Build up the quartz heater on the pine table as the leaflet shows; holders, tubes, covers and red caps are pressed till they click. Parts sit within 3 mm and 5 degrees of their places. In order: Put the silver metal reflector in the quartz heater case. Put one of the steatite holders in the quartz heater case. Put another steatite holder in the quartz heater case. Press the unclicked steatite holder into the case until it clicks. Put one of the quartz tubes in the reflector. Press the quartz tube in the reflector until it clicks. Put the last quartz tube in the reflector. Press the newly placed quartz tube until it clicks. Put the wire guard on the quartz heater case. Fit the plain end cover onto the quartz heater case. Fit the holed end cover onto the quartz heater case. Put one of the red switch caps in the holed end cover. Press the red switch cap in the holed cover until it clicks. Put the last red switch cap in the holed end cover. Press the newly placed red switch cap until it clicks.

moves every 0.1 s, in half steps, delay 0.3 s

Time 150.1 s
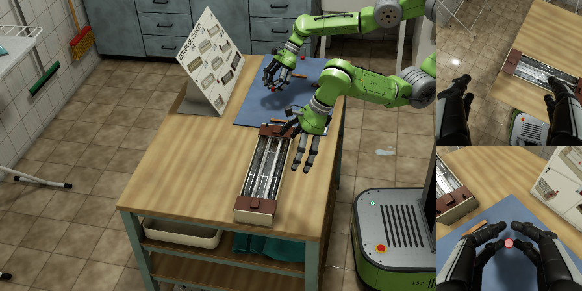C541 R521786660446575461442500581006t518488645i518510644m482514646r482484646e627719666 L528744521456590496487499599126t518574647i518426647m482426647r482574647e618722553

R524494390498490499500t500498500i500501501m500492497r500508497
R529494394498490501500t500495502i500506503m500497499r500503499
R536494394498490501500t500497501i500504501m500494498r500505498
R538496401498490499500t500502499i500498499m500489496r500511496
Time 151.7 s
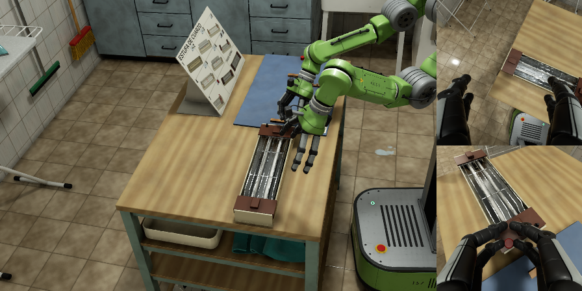C541 R531787610452574453430500571000t518492644i518506644m482513646r482484646e633719657 L528744520456590496487499599126t518574647i518426647m482426647r482574647e618722552

hold
R502498501t500498501i500503501m500494498r500506498
Rt500504499i500496498m500489496r500511496
Rt500506498i500493497m500487495r500513495
hold
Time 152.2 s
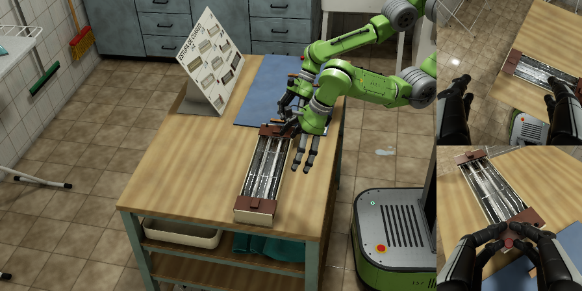C541 R532788611452574453430500571004t518489645i518509644m482514646r482484646e634719657 L528744520456590496487499599126t518574647i518426647m482426647r482574647e618722552

R500502500t500502499r500512495e494492498 Le506490502
R499508496t500498501i500501501m500492497r500508497e490500497 Le504488501
R497510495498500499500t500495502i500506503m500497499r500503499
R501512498
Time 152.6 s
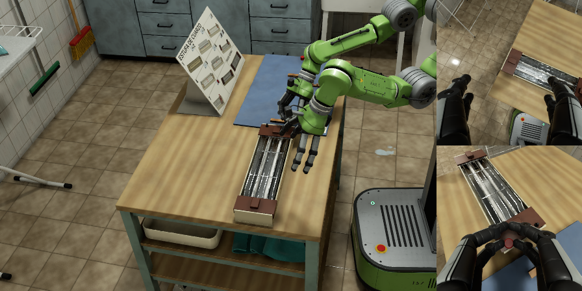C541 R532788611452574453430500571000t518492644i518506642m482513646r482484646e633718657 L528744520456590496487499599126t518574647i518426647m482426647r482574647e619721553

R500508500500500500500t500501500i500500499m500492497r500508497
R504512501t500505498i500493497m500487495r500513495
R504510501
hold
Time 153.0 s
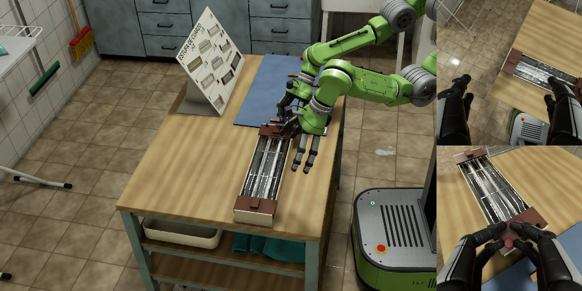C541 R531790610453574453430501571005t518488645i518510645m482514646r482484646e632719657 L528744520456590496487499599126t518574647i518426647m482426647r482574647e619720553

Ri500498499
Rt500496501i500506502m500497499r500503499
hold
Rt500496501i500506502m500497499
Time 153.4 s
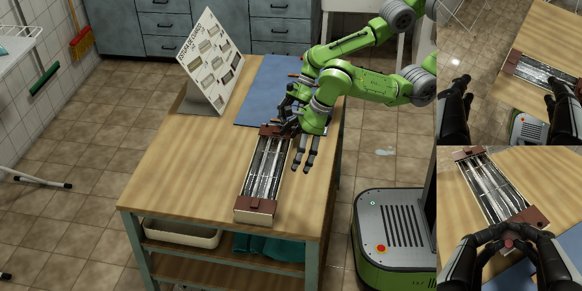C541 R531792610453574453430501571000t518492644i518505643m482513646r482485646e632720656 L528744520456590496487499599126t518574647i518426647m482426647r482574647e619720553

Rt500495502i500507502m500501500r500501500
Rt500493501i500509502m500505500r500497500
Rt500492502i500509502m500506501r500496501
Rm500505500r500495500
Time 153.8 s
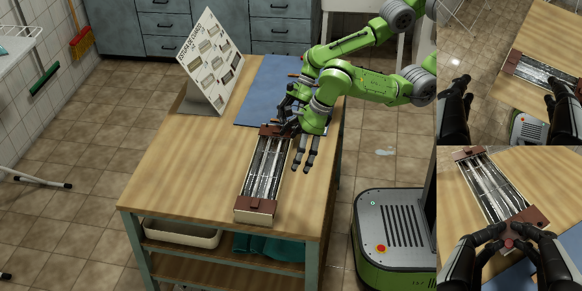C541 R531792610453574453430501571006t518488645i518510644m482514646r482484646e632720657 L528744520456590496487499599126t518574647i518426647m482426647r482574647e619720553

Rt500498500r500497500
Rm500501500r500499500
R501496502
hold
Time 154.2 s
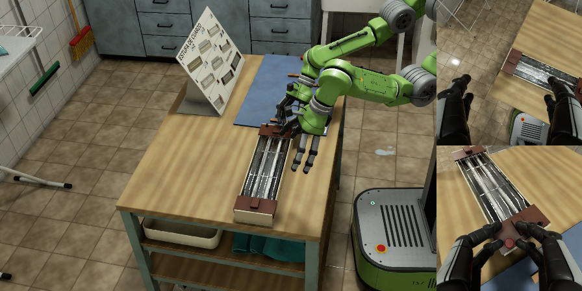C541 R531792610453575453430501571023t518480647i518519647m482519647r482481647e632720656 L528744520456590496487499599126t518574647i518426647m482426647r482574647e619720553

hold
R502496501
R502492501
R502486501
R504478501499500502500
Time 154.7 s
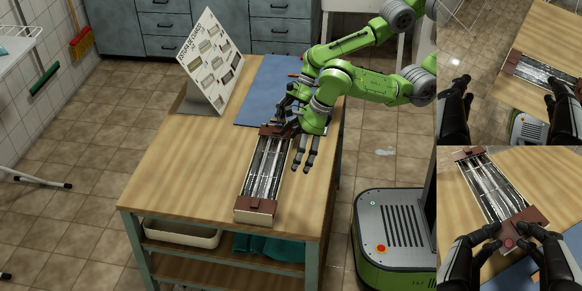C541 R531791610453574453430501571024t518480646i518520647m482521647r482479646e632720657 L528744520456590496487499599126t518574647i518426647m482426647r482574647e619720553

R504476501t500504500i500495500m500495500r500505500
R504482501
Rt500504500i500495500m500495500r500505500
R502496501t500504500i500494500m500495500r500505500
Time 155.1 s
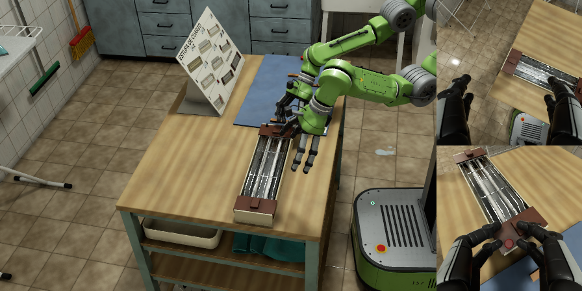C541 R531789610452574453430500571024t518480646i518520647m482521647r482479646e633719657 L528744520456590496487499599126t518574647i518426647m482426647r482574647e619720553

Rt500504500i500495500m500495500r500505500
Rt500504500i500494500m500495500r500505500
R502502501t500504500i500494500m500495500r500505500
Rt500504500i500494500m500495500r500505500
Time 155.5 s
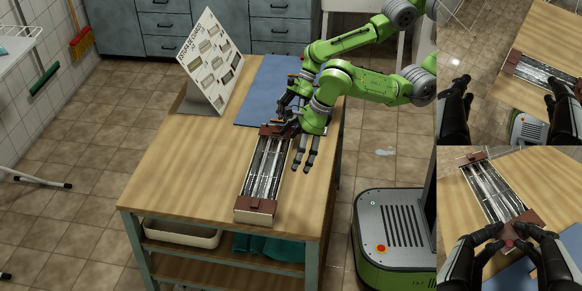C541 R531787610452574453430500571012t518486646i518514647m482514647r482486647e633718657 L528744520456590496487499599126t518574647i518426647m482426647r482574647e619720553

R501502502t500504501i500494500m500495500r500505500
R501504502t500504501m500495500r500505500
Rt500505500r500504500
Rt500504498i500494497m500494498r500505498
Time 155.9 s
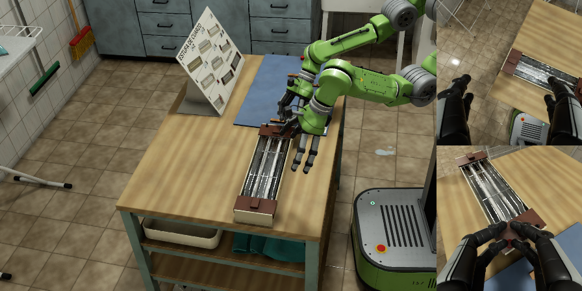C541 R531787610452574453430500571001t518491646i518507647m482509647r482491647e633718657 L528744520456590496487499599126t518574647i518426647m482426647r482574647e619720553

Rt500505498i500492497m500492497r500507497
Ri500493497r500507497
Rt500505498i500493497r500507497
R504500501
R503502503
R503504503t500504498i500494497e502512501 Le500498500
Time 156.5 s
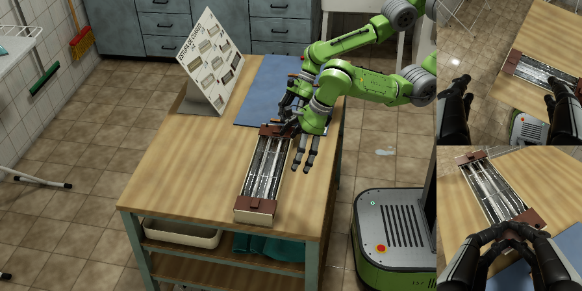C541 R531788610452574453430500571000t518493647i518505647m482506647r482494647e633718657 L528744520456590496487499599126t518574647i518426647m482426647r482574647e619720553

R503506503m500494497e502516501
R506512502t500503498r500506497
R506518502
R505524504
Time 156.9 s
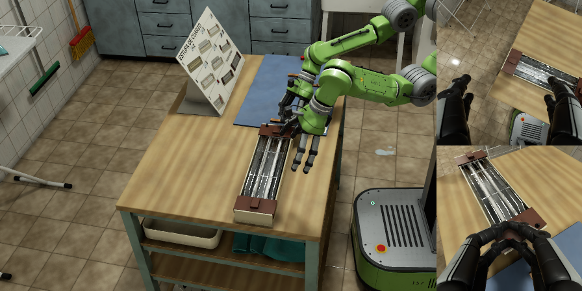C541 R531788610452574453430500571000t518493647i518506647m482506647r482494647e633719657 L528744520456590496487499599126t518574647i518426647m482426647r482574647e619720553

R507530504
R507532504i500495497m500495498r500506498
hold
R509532505t500503498
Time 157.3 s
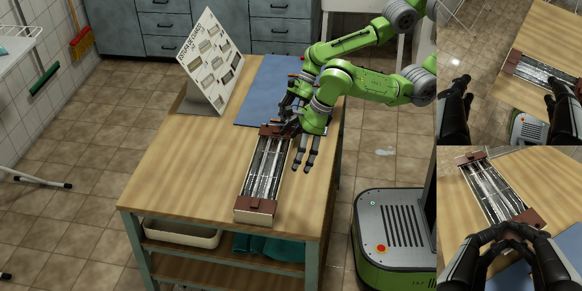C541 R531788610451573452430500572000t518493647i518505647m482505646r482493646e634721657 L528744520456590496487499599126t518574647i518426647m482426647r482574647e619720553

Ri500495498
Rm500496498
R507524504
R508506502
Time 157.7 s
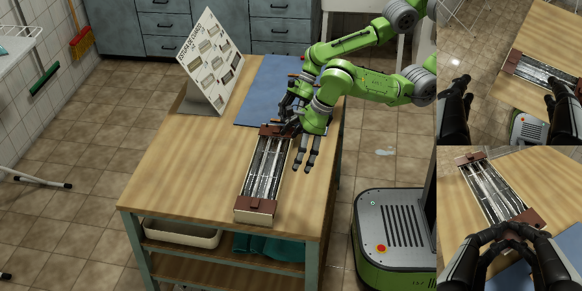C541 R531788610451573452430500572000t518493646i518505646m482505646r482493646e633721657 L529744520456590496487498599126t518574647i518426647m482426647r482574647e619720553

R504486507i500496498
R498462516
R483456539500504500500t500501499i500498499m500497499r500503499
R472478571502510499500t500494500i500506500m500506500r500494500
R461496595502514499500t500486500i500515500m500515500r500485500
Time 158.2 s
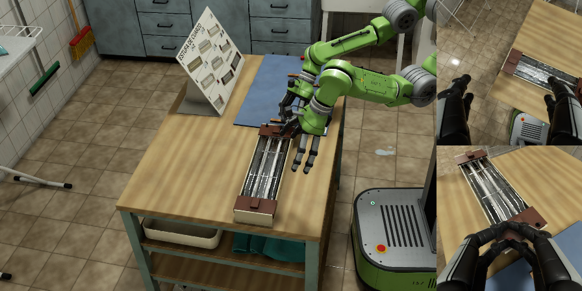C541 R531787611452574453430500571000t518493646i518505646m482506646r482494646e634719657 L528744520456590496487499599126t518574647i518426647m482426647r482574647e619720553

R457504602502516499500t500485500i500518500m500517500r500483500
R462506606502516499500t500489501i500513501m500513501
R470506608502518501500t500496500r500494500
R480506609502518501500m500501500
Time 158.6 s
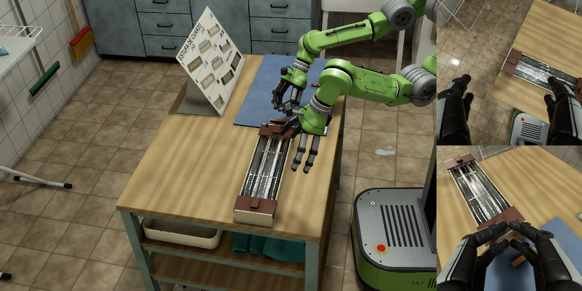C541 R525783627450575457435500576013t518484646i518513646m482514646r482486646e630719659 L528744520456590496487498599126t518574647i518426647m482426647r482574647e619720553

R490504609502518501500t500501500
R500504610502520501500i500499500r500501501
R509506610502520501500r500501500
R516506608502520501500r500501500
